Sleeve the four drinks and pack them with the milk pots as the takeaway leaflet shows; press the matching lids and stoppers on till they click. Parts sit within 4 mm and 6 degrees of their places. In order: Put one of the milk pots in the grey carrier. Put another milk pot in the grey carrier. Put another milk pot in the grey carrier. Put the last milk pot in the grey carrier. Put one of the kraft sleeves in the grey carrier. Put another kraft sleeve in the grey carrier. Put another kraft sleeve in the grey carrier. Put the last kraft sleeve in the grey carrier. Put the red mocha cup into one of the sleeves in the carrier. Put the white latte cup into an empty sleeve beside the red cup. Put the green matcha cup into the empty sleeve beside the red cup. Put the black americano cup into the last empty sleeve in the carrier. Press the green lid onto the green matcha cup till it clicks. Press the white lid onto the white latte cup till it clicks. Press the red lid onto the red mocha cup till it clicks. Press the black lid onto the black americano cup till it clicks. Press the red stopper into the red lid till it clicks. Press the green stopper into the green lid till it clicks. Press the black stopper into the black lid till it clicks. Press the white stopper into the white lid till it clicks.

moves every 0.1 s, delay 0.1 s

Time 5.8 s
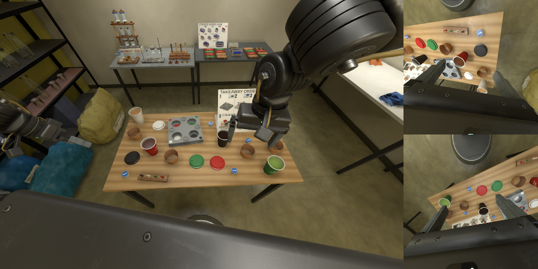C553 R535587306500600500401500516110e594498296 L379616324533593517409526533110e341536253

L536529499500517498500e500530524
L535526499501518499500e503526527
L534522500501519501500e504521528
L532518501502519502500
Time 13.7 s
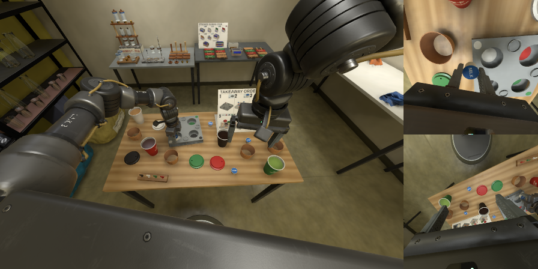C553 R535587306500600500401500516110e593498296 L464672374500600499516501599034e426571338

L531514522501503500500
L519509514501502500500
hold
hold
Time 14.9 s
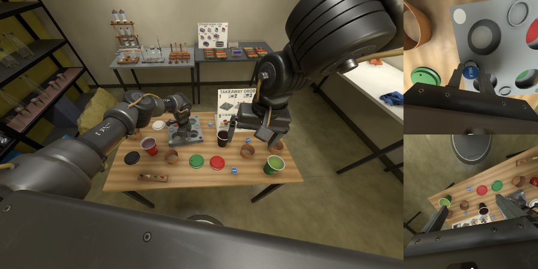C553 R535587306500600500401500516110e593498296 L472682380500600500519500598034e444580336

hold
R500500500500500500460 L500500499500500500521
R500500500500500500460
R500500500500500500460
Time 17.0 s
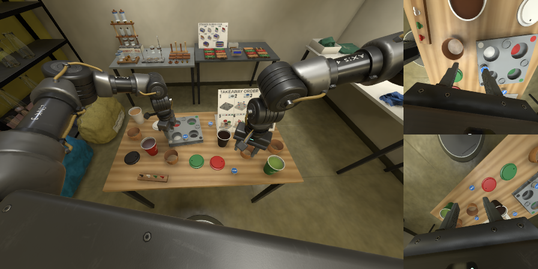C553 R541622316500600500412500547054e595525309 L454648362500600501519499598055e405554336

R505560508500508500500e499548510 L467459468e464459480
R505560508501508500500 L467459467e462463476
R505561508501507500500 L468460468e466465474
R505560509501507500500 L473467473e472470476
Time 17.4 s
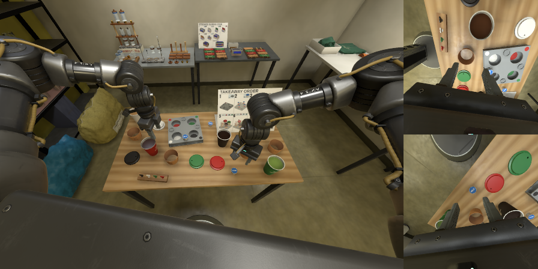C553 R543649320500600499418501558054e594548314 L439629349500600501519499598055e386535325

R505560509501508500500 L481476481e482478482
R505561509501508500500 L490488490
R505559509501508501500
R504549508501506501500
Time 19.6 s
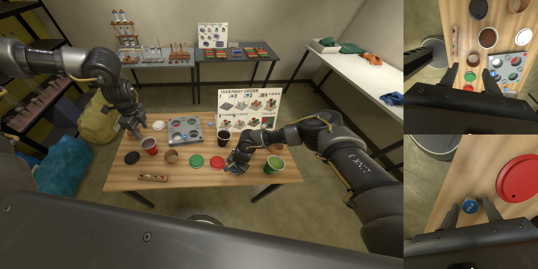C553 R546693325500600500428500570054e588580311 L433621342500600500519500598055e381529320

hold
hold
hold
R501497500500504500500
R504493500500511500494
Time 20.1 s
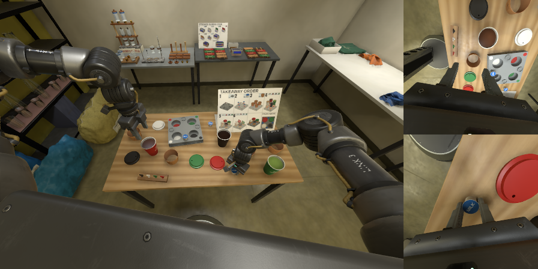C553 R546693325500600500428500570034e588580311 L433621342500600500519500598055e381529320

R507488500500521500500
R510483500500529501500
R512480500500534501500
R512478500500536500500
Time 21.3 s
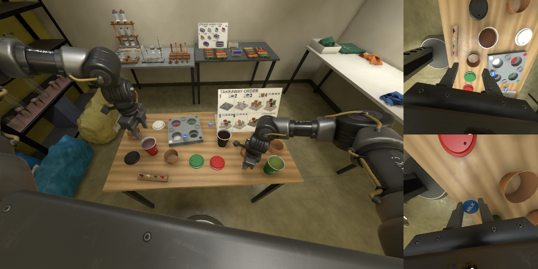C553 R558671326500600500543500590034e607573306 L433621342500600500519500598055e380529320

R512479500499536500500
R511479500500536500500
R510482500500531500500e510489496
R508486501500524500500e506485499
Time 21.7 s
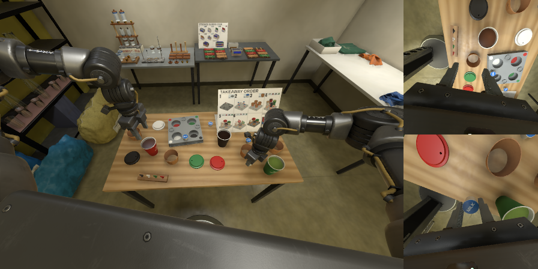C553 R563663326500600500581500559034e613569303 L433621342500600500519500598055e381530320

R506491500499515499500e502487501
Re499492502
R500499500500502500500
hold
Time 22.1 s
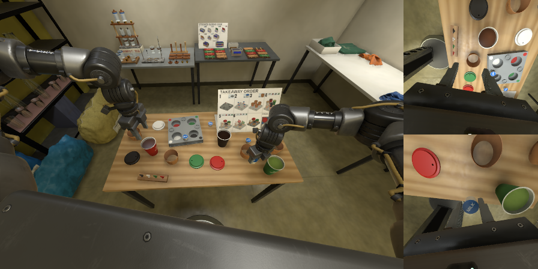C553 R565659326500600500593500537034e614564303 L433621342500600500519500598055e381530320

hold
hold
B500500504
B500500512
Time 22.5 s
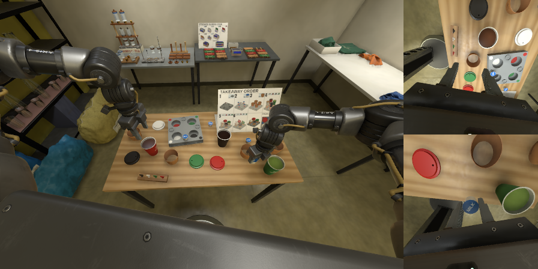C553 R565659326500600500593500537034e614564303 L433621342500600500519500598055e380529320

B500500523
B500500532
L498500499 B500500540
R498499500 L498500499500499500500 B500500548
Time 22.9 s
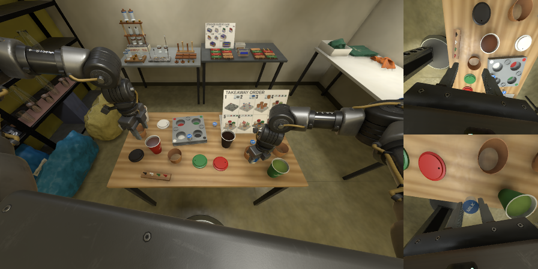C553 R565659326500600500593500537034e614564303 L433621342500600500519500598055e380529320

B500500557
B500500563
R499500500 L499500499 B500500570
B500500574
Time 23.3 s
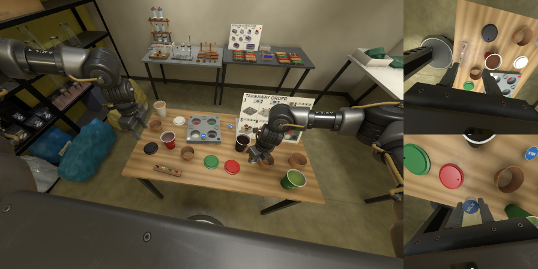C553 R565659326500600500593500537034e612564306 L432621342500600500518500598055e378530317

B500500579
B500500583
B500500586
L499500499 B500500588
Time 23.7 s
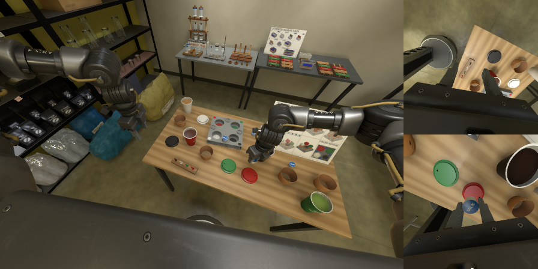C553 R565659326500600500593500537034e611564307 L432621342500600500518500598055e377530316

B500500587
B500500588
B500500586
B500500584
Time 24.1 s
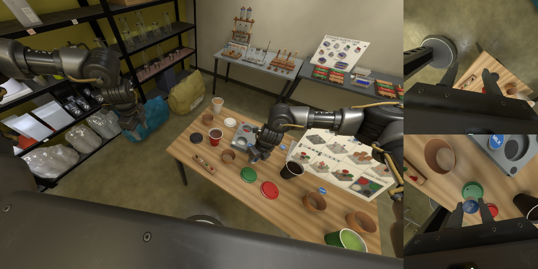C553 R565659326500600500593500537034e614564303 L432621342500600500518500598055e380530320

B500500579
L501499500 B500500574
B500500569
B500500564
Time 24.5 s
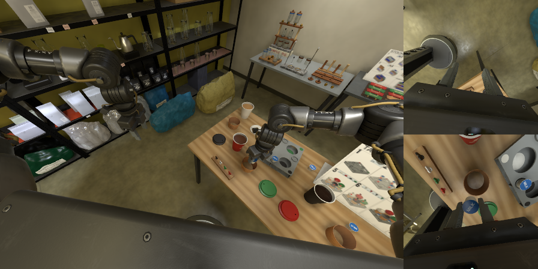C553 R565659326500600500593500537034e614564303 L432621342500600500518500598055e380530320

B500500556
B500500548
L501500500 B500500540
R502500499 B500500533
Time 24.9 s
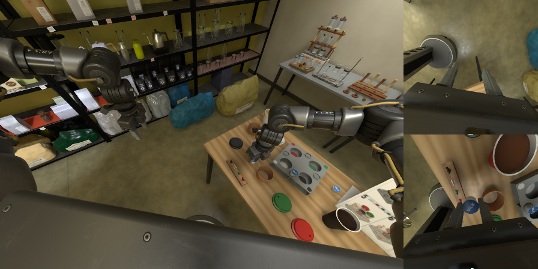C553 R565659326500600500593500537034e615564303 L432621342500600500518500598055e381530320

L502500500 B500500522
B500500513
L502499500 B501500503
B506500492
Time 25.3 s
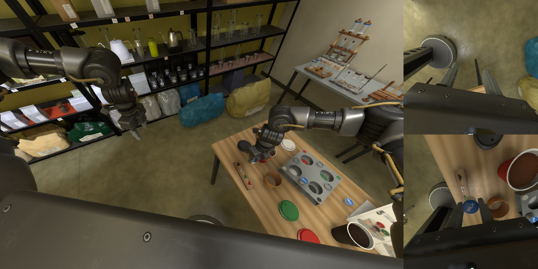C553 R565659326500600500593500537034e615564303 L433621342500600500518500598055e381530320

R501500500 B513500479
R502501501 L502501502500501500500 B522499465
R503502502 B529499454
L503501504 B537498444
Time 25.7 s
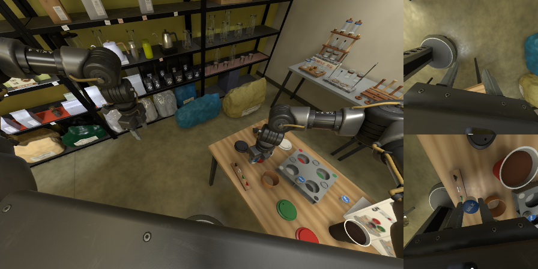C553 R565659327500600501593500537034e615564304 L433621343500600501518499598055e381530322

B543498436
L502500501 B547497428
R501500500 L502500500 B550497423
R502500499500501500500 B553496418
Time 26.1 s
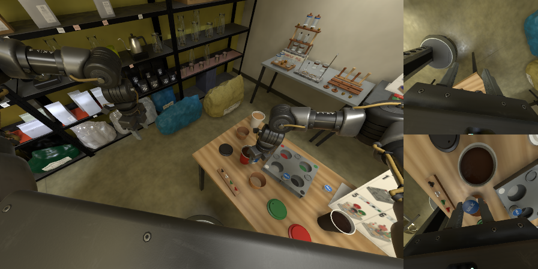C553 R566659326500600500593500537034e618564302 L433621342500600500519500598055e385530327

B554496418
B554496418
L502499500 B552496422
B549496426
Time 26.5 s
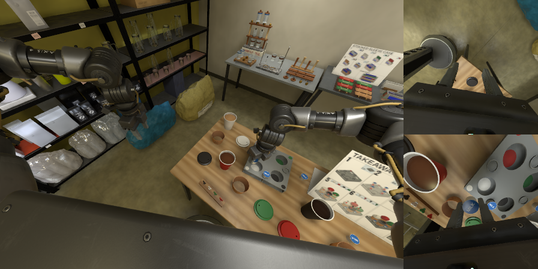C553 R566659326500600500593500536034e615564302 L433621342500600500519500598055e381530320

L500499498 B545497433
B539498443
R499499499 B532498453
L498499497 B524499462
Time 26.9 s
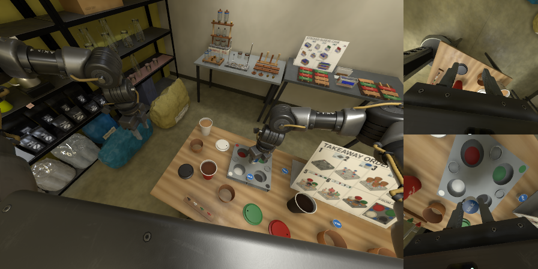C553 R565659326500600500593500536034e615564302 L433621342500600500519500598055e380530320

R498498498 B517499475
R498498498 B508499487
R497498498500499500500 L497499497
R498499499
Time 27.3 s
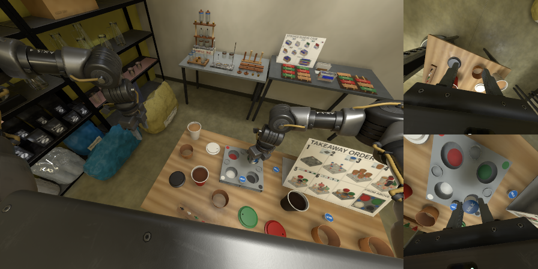C553 R565659326500600500593500537034e614564302 L433621342500600500519500598055e380530320

hold
hold
hold
hold
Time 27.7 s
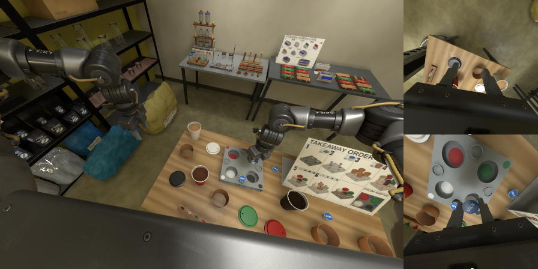C553 R565659326500600500593500537034e615564304 L433621342500600500519500598055e381530321

hold
hold
hold
hold
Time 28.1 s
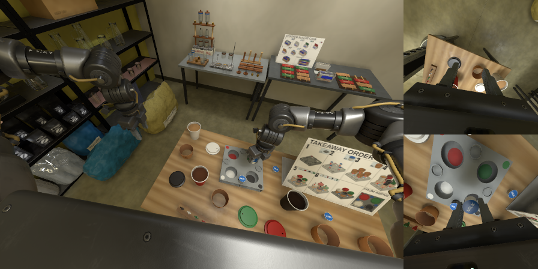C553 R565659326500600500593500537034e615564303 L433621342500600500519500598055e381530321

R495502502500507500500 B500500500
R489504504500515500500
R482508507500524499500
R478512508500530499500
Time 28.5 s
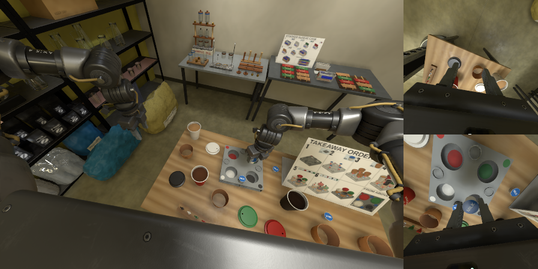C553 R563660327500600500596500528034e613565304 L433621342500600500519500598055e380530320

R475514509500534500500
R475515509501534500500
R475516510501534500500e475516508
R476516509500533500500e473508510
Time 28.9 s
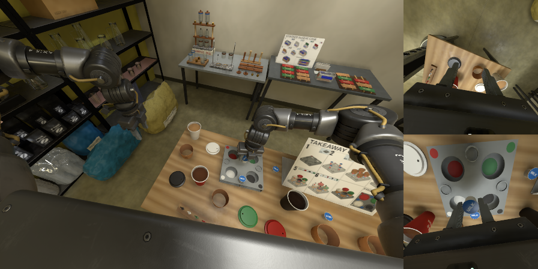C553 R554665330500600500599500485034e604572308 L433621342500600500519500598055e381530320

R476515509500534500500e473507509
R475515510501534500500e474512506
R475515510501534500500
R477515509500532500500
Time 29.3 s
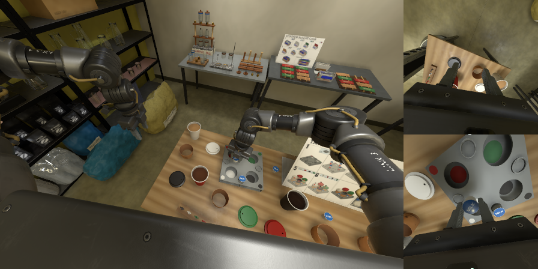C553 R543672335500600500578500438034e591578311 L433621342500600500519500598055e381530320

R481512507500527500500
R486508505501519500500
R493504503501510500500
hold
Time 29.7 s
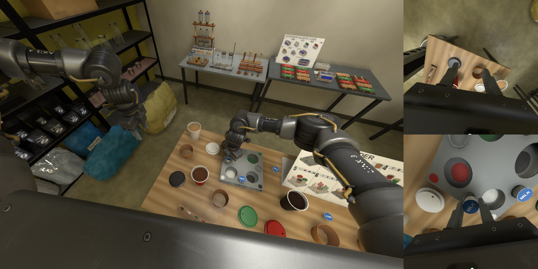C553 R536677338500600500554500416034e584582312 L433621342500600500519500598055e381530320

hold
hold
hold
R500508500
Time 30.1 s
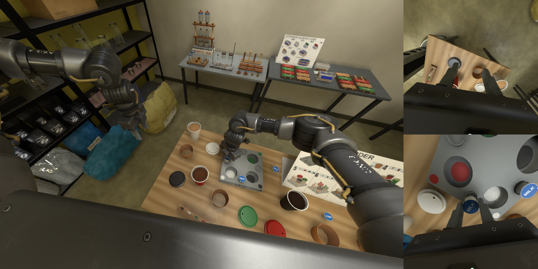C553 R536677338500600500553500415034e584583312 L433621342500600500519500598055e380530321

R501516500
R501517499
R501511500
hold
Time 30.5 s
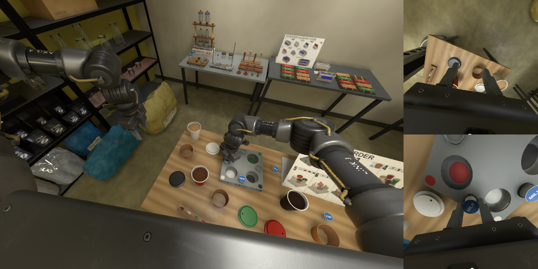C553 R536682338500600500553500415034e583586311 L433621342500600500519500598055e381530320

hold
hold
R501500500500501500521
hold
hold
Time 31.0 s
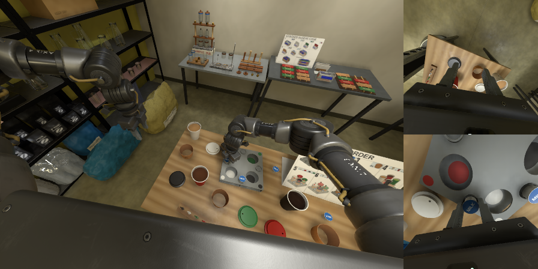C553 R536683338500600500552500415039e583586311 L433621342500600500519500598055e381530320

hold
R499498500
R499487500
R501474499500499500500
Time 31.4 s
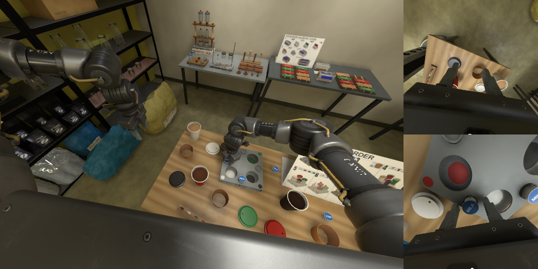C553 R536683338500600500552500415055e583586311 L433621342500600500519500598055e380530320

R510463495500497500500e518470506
R521461487500494500500e528463504
R536471478499490500500e542470495
R546485471499487500500e551484485
